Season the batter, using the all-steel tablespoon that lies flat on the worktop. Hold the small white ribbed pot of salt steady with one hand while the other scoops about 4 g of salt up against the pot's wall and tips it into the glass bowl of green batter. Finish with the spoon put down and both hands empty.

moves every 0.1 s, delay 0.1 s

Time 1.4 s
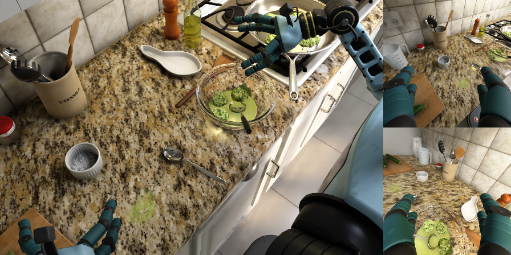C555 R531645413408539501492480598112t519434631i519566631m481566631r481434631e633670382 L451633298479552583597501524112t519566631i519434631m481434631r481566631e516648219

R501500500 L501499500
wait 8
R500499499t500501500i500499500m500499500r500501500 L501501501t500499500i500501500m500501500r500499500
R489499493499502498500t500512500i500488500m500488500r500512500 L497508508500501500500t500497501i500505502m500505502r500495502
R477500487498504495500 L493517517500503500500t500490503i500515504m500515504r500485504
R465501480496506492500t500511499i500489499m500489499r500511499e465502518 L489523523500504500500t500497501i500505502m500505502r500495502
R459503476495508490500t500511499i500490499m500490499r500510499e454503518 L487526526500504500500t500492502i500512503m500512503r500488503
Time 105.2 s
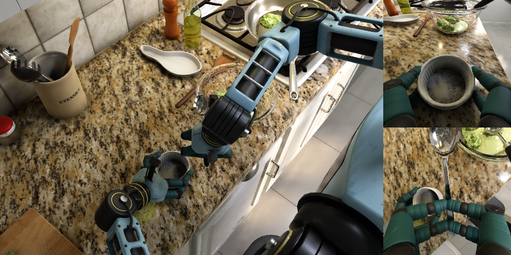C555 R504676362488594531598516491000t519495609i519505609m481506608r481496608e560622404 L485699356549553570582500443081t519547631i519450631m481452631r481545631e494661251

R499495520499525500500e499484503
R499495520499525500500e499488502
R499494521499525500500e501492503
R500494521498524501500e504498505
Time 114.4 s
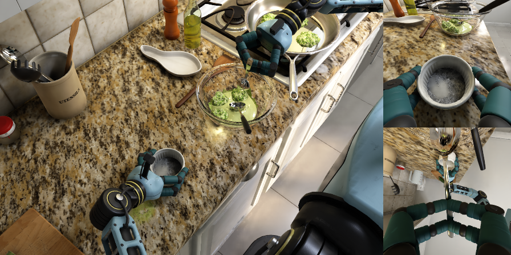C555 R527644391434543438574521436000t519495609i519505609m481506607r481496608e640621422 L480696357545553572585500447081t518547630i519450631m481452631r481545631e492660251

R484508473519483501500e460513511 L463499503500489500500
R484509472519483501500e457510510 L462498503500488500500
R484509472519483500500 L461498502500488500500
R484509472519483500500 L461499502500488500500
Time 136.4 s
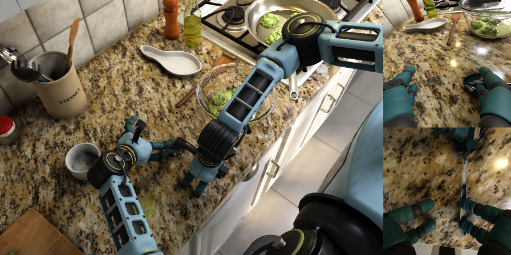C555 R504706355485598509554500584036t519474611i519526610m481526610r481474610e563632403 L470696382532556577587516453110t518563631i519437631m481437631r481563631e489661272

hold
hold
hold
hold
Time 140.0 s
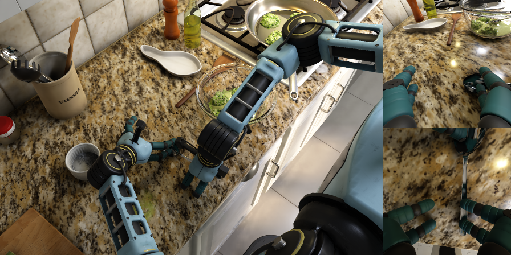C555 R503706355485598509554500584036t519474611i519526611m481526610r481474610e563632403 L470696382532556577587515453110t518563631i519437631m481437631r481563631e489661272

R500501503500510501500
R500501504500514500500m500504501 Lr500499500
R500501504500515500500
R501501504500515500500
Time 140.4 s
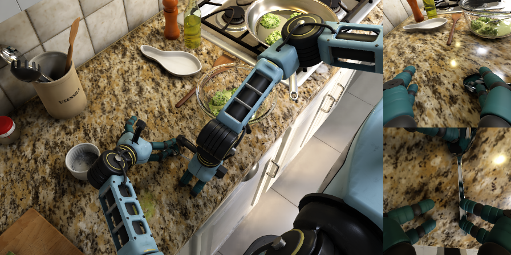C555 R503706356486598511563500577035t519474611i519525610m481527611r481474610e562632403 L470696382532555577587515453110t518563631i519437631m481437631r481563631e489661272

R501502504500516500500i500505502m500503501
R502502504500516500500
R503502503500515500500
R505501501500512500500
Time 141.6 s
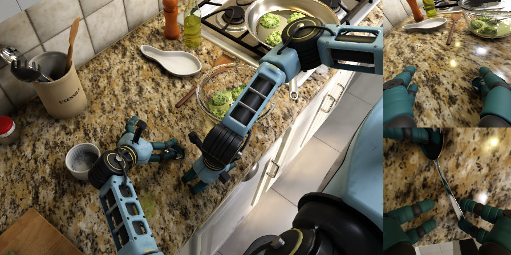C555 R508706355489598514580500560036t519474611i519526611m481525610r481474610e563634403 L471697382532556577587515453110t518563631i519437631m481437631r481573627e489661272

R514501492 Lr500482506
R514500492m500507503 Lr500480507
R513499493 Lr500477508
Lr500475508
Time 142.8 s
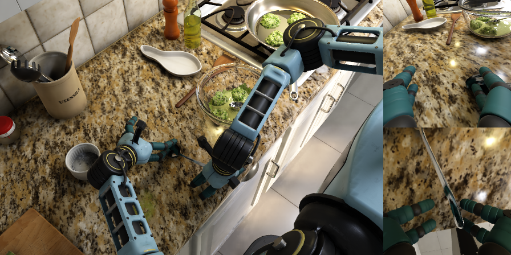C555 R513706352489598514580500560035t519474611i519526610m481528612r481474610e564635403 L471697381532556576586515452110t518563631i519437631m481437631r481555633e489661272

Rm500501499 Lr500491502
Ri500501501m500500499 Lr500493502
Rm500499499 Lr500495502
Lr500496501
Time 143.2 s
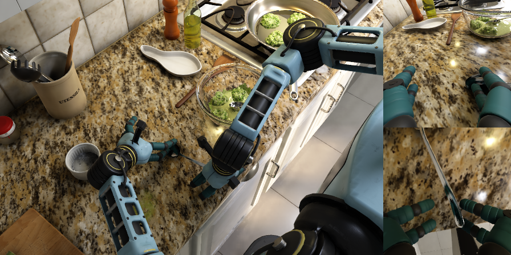C555 R513706352489598514580500560036t519474611i519526610m481527611r481474610e564635403 L470697382532556577586515452110t518563631i519437631m481437631r481555633e489661272

Lr500497501
Lr500499500
Lr500500501
Lr500501500
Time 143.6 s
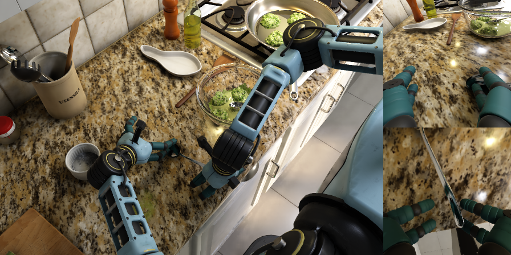C555 R513706352489598514580500560036t519474611i519526611m481526610r481474610e564635403 L470696382532556577587516452110t518563631i519437631m481437631r481556633e489661272

Lr500502500
Lr500503499
Lr500504498
Lr500505498
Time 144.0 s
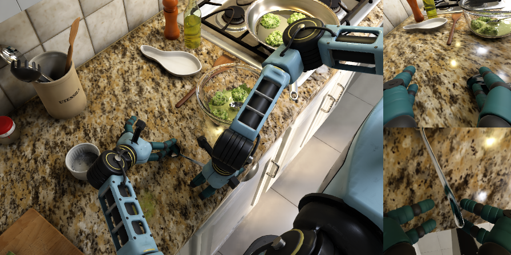C555 R513706352489598514580500560036t519474611i519526611m481526610r481474610e564635403 L470696382532556577587516453110t518563631i519437631m481437631r481557633e489661272

Lr500506498
Lr500507498
Lr500508498
Lr500509498
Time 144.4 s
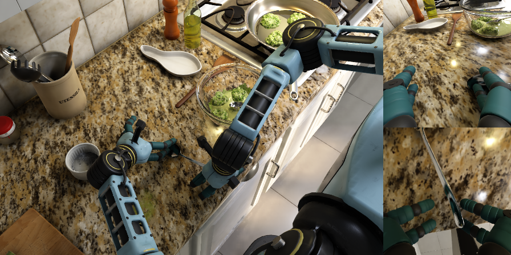C555 R513706352489598514580500560036t519474611i519526611m481526610r481474610e564635403 L470696382532555577587516453110t518563631i519437631m481437631r481558632e489661272

Lr500509497
Lr500510497
Lr500511496
Lr500512496
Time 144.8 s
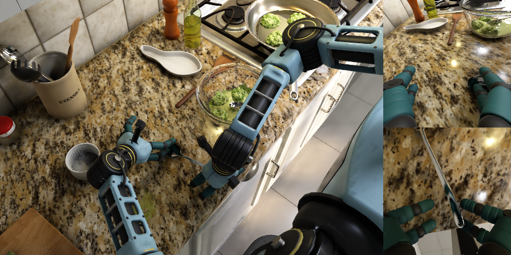C555 R513706352489598514580500560036t519474611i519526611m481526610r481474610e564635403 L470696382532555577587516453110t518563631i519437631m481437631r481559632e489661272

hold
Lr500513495
Lr500513495
Lr500514495
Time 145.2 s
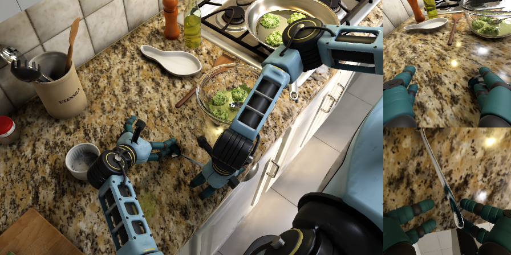C555 R513706352489598514580500560036t519474611i519526611m481526610r481474610e564635403 L470696382531555577587516453110t518563631i519437631m481437631r481561632e489661272

hold
hold
hold
hold
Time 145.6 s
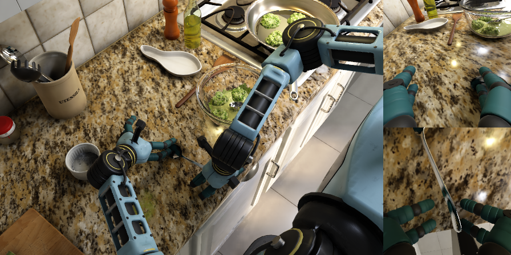C555 R513706352489598514580500560036t519474611i519526611m481526610r481474610e564635403 L470696382531555577587516453110t518563631i519437631m481437631r481564631e489661272

hold
hold
Lr500509496
hold
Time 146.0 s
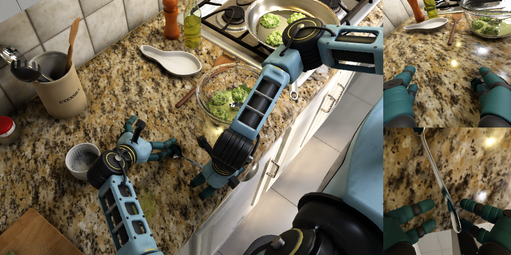C555 R513706352489598514580500560036t519474611i519526611m481526610r481474610e564635403 L470696382532555577587516453110t518563631i519437631m481437631r481564631e489661272

hold
Lr500508496
hold
hold
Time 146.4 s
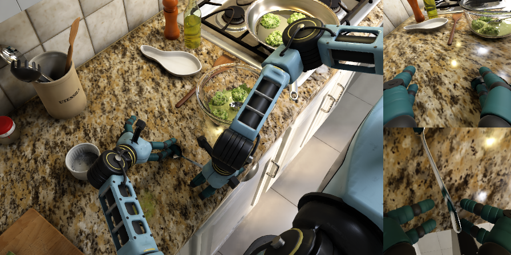C555 R513706352489598514580500560036t519474611i519526611m481526610r481474610e564635403 L470697382531555577587516453110t518563631i519437631m481437631r481564630e489661272

hold
Lr500507497
hold
Lr500507498
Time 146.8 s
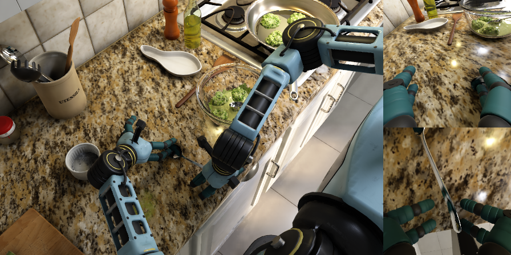C555 R513706352489598514580500560036t519474611i519526611m481526610r481474610e564635403 L470697382531555577587516453110t518563631i519437631m481437631r481564630e489661272

hold
hold
Lr500506498
hold
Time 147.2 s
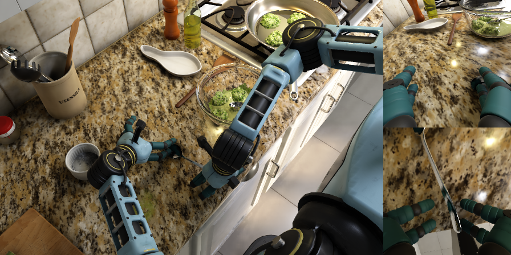C555 R513706352489598514580500560036t519474611i519526611m481526610r481474610e564635403 L470696382532555577587516453110t518563631i519437631m481437631r481564631e489661272

hold
hold
hold
Lr500505498
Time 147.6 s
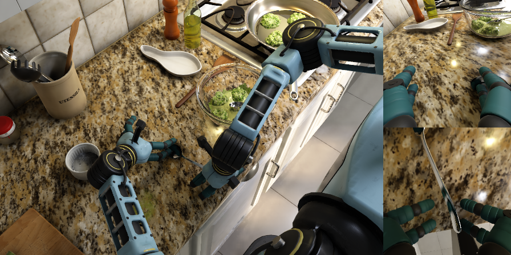C555 R513706352489598514580500560036t519474611i519526611m481526610r481474610e564635403 L470696382532555577587516453110t518563631i519437631m481437631r481564631e489661272

hold
hold
hold
hold
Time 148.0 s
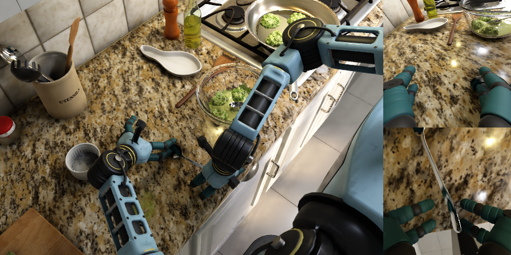C555 R513706352489598514580500560036t519474611i519526611m481526610r481474610e564635403 L470697382532555577587516453110t518563631i519437631m481437631r481564631e489661272

hold
hold
Lr500505499
Lr500504499
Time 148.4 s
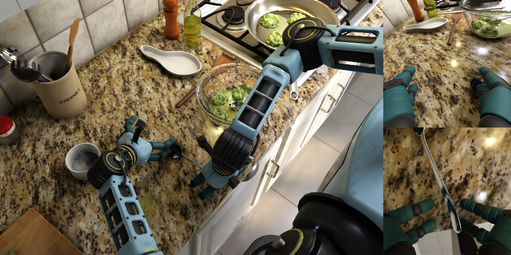C555 R513706352489598514580500560036t519474611i519526611m481526610r481474610e564635403 L470696382532555577587516453110t518563631i519437631m481437631r481564631e489661272

hold
hold
hold
hold
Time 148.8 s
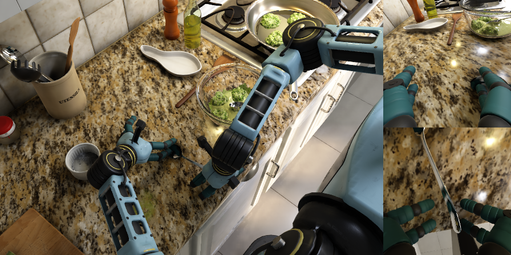C555 R513706352489598514580500560036t519474611i519526611m481526610r481474610e564635403 L470696382532555577587516453110t518563631i519437631m481437631r481564631e489661272

hold
hold
hold
hold
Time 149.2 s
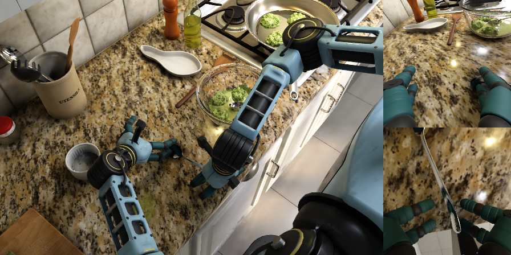C555 R513706352489598514580500560036t519474611i519526611m481526610r481474610e564635403 L470696382532555577587516453110t518563631i519437631m481437631r481564631e489661272

Lr500503498
hold
hold
hold
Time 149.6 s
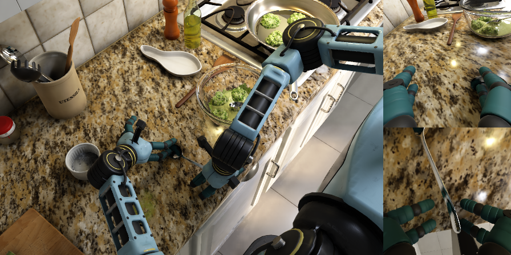C555 R513706352489598514580500560036t519474611i519526611m481526610r481474610e564635403 L470697382532555577587516453110t518563631i519437631m481437631r481564630e489661272

hold
hold
Lr500503500
hold
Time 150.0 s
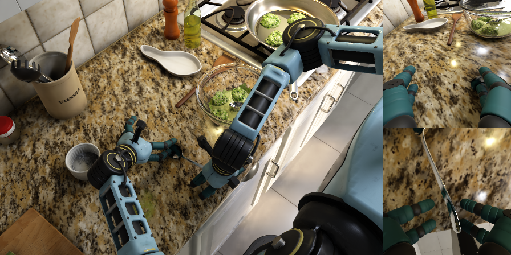C555 R513706352489598514580500560036t519474611i519526611m481526610r481474610e564635403 L470697382532555577587516453110t518563631i519437631m481437631r481564630e489661272

hold
Lr500502499
Lr500502499
hold
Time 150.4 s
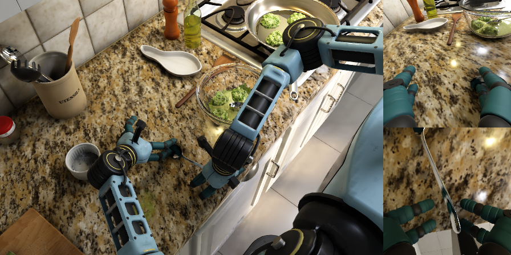C555 R513706352489598514580500560036t519474611i519526611m481526610r481474610e564635403 L470697382532555577587516453110t518563631i519437631m481437631r481563631e489661272

hold
Lr500502500
hold
hold
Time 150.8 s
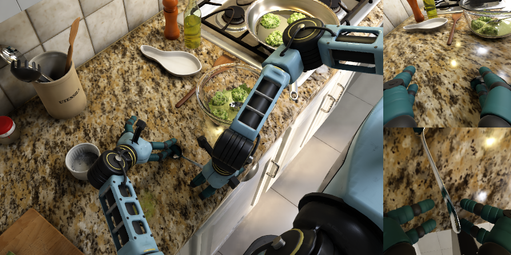C555 R513706352489598514580500560036t519474611i519526611m481526610r481474610e564635403 L470697382532555577587516453110t518563631i519437631m481437631r481563631e489661272

hold
hold
hold
hold
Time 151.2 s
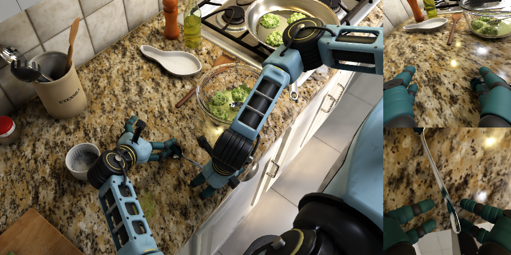C555 R513706352489598514580500560036t519474611i519526611m481526610r481474610e564635403 L470697382532555577587516453110t518563631i519437631m481437631r481563631e489661272

hold
hold
hold
Lr500501499
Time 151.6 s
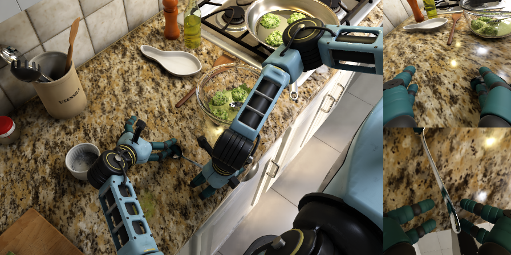C555 R513706352489598514580500560036t519474611i519526611m481526610r481474610e564635403 L470697382532555577587516453110t518563631i519437631m481437631r481563631e489661272

hold
hold
hold
hold
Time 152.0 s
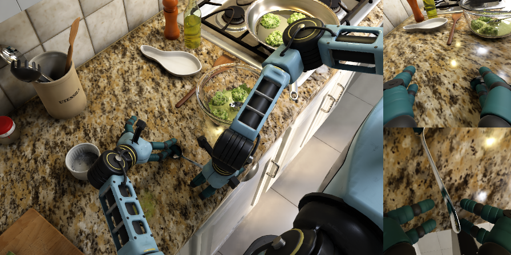C555 R513706352489598514580500560036t519474611i519526611m481526610r481474610e564635403 L470697382532555577587516453110t518563631i519437631m481437631r481563631e489661272

hold
Lr500501500
hold
hold
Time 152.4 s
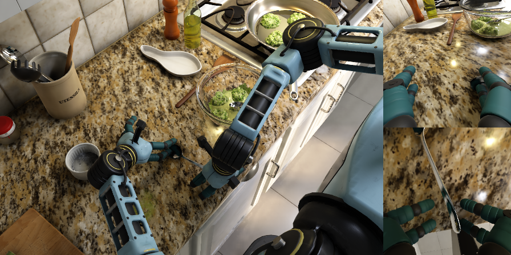C555 R513706352489598514580500560036t519474611i519526611m481526610r481474610e564635403 L470697382532555577587516453110t518563631i519437631m481437631r481563631e489661272

hold
hold
hold
Lr500501500
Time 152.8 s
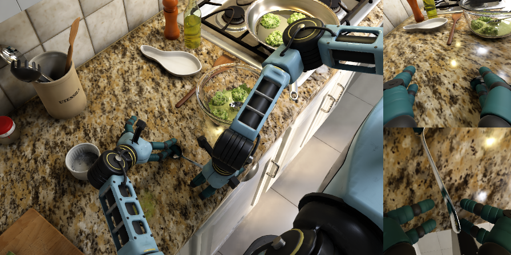C555 R513706352489598514580500560036t519474611i519526611m481526610r481474610e564635403 L470697382532555577587516453110t518563631i519437631m481437631r481563631e489661272

hold
hold
hold
hold
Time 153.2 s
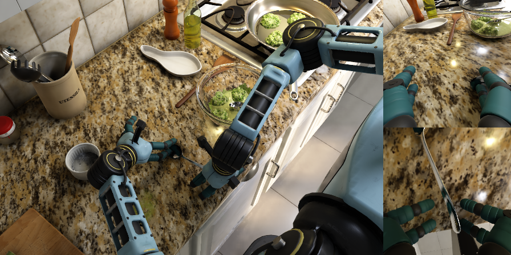C555 R513706352489598514580500560036t519474611i519526611m481526610r481474610e564635403 L470697382532555577587516453110t518563631i519437631m481437631r481563631e489661272

hold
Lr500501501
hold
hold
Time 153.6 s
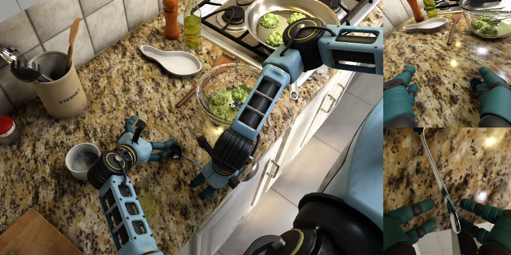C555 R513706352489598514580500560036t519474611i519526611m481526610r481474610e564635403 L470696382532555577587516453110t518563631i519437631m481437631r481563632e489661272

hold
Lr500500499
hold
hold
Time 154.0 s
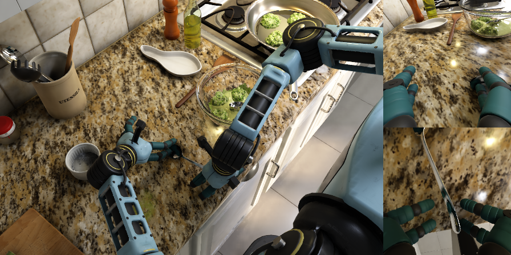C555 R513706352489598514580500560036t519474611i519526611m481526610r481474610e564635403 L470697382532556577587516453110t518563631i519437631m481437631r481563631e489661272

hold
hold
hold
hold
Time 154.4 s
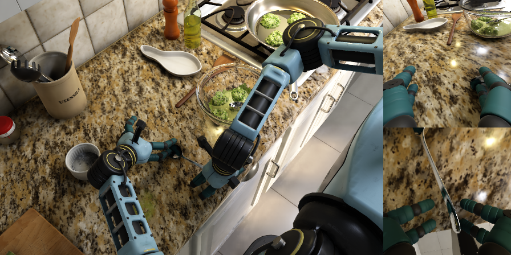C555 R513706352489598514580500560036t519474611i519526611m481526610r481474610e564635403 L470697382532555577587516453110t518563631i519437631m481437631r481563631e489661272

hold
hold
hold
hold
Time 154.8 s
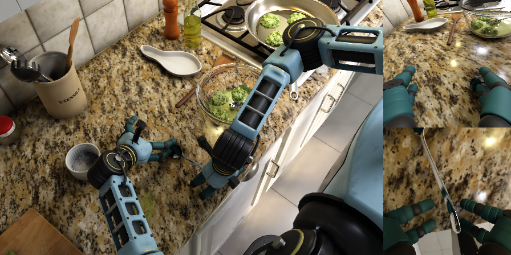C555 R513706352489598514580500560036t519474611i519526611m481526610r481474610e564635403 L470697382532555577587516453110t518563631i519437631m481437631r481563631e489661272

hold
hold
hold
hold
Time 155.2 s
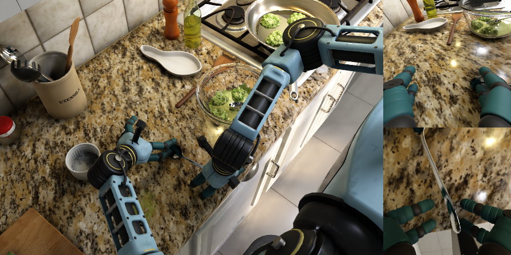C555 R513706352489598514580500560036t519474611i519526611m481526610r481474610e564635403 L470697382532555577587516453110t518563631i519437631m481437631r481563631e489661272

hold
hold
hold
hold
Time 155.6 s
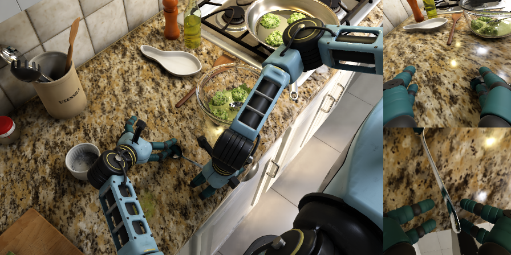C555 R513706352489598514580500560036t519474611i519526611m481526610r481474610e564635403 L470697382532555577587516453110t518563631i519437631m481437631r481563631e489661272

hold
hold
hold
hold
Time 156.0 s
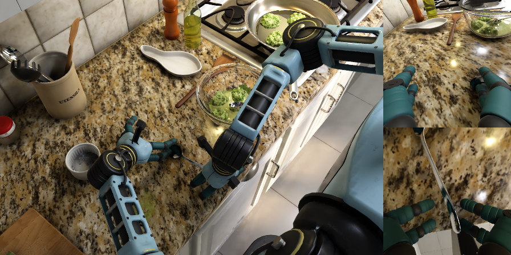C555 R513706352489598514580500560036t519474611i519526611m481526610r481474610e564635403 L470697382532555577587516453110t518563631i519437631m481437631r481563631e489661272

hold
Lr500500501
hold
hold
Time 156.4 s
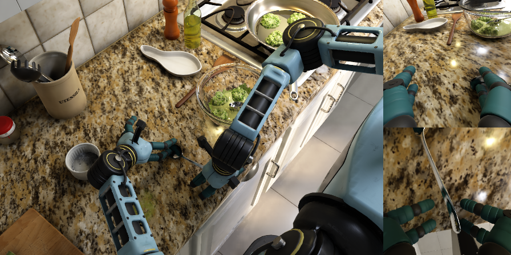C555 R513706352489598514580500560036t519474611i519526611m481526610r481474610e564635403 L470697382532555577587516453110t518563631i519437631m481437631r481563631e489661272

hold
hold
hold
hold
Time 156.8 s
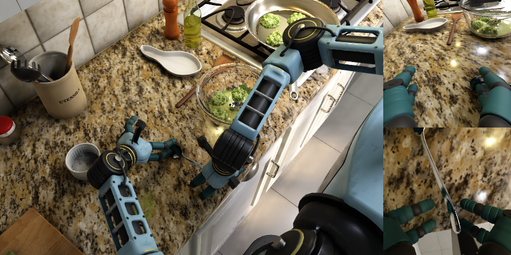C555 R513706352489598514580500560036t519474611i519526611m481526610r481474610e564635403 L470696382532556577587516453110t518563631i519437631m481437631r481563632e489661272

Lr500500499
hold
hold
hold
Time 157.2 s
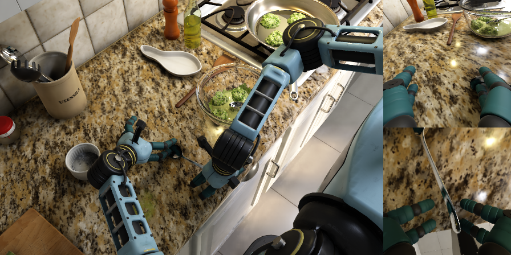C555 R513706352489598514580500560036t519474611i519526611m481526610r481474610e564635403 L470697382532556577587516453110t518563631i519437631m481437631r481563631e489661272

hold
hold
hold
hold
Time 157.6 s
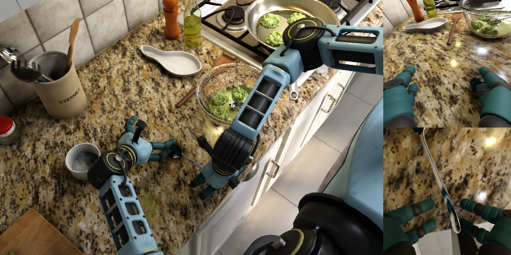C555 R513706352489598514580500560036t519474611i519526611m481526610r481474610e564635403 L470697382532555577587516453110t518563631i519437631m481437631r481563631e489661272

hold
Lr500500501
hold
hold
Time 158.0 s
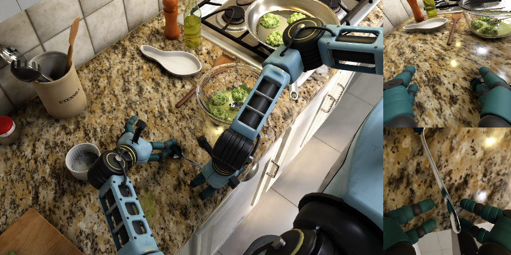C555 R513706352489598514580500560036t519474611i519526611m481526610r481474610e564635403 L470697382532555577587516453110t518563631i519437631m481437631r481563631e489661272

hold
hold
hold
hold
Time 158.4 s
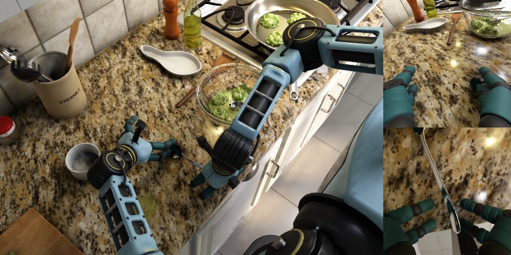C555 R513706352489598514580500560036t519474611i519526611m481526610r481474610e564635403 L470697382532556577587516453110t518563631i519437631m481437631r481563631e489661272

hold
hold
hold
hold
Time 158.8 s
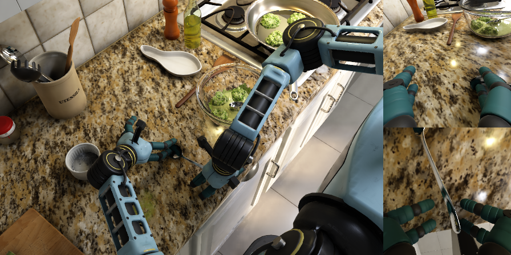C555 R513706352489598514580500560036t519474611i519526611m481526610r481474610e564635403 L470697382532556577587516453110t518563631i519437631m481437631r481563631e489661272

hold
hold
Lr500499499
hold
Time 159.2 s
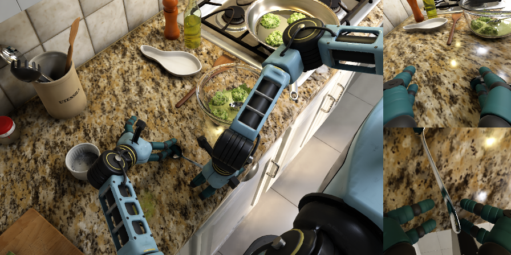C555 R513706352489598514580500560036t519474611i519526611m481526610r481474610e564635403 L470697382532556577587516453110t518563631i519437631m481437631r481563631e489661272

hold
R502499501500495500500
R503499501500488500500 Lr500500501
R504498502500483500500
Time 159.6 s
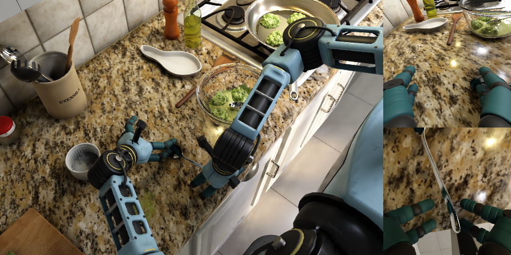C555 R513706352489598514577500563036t519474611i519526611m481526610r481474610e564634403 L470697382532555577587516453110t518563631i519437631m481437631r481563630e489661272

R505498503500480500500
R504493503500484500500 L502502499
R503488502500490500500 L502501499
R501483501 L502499499
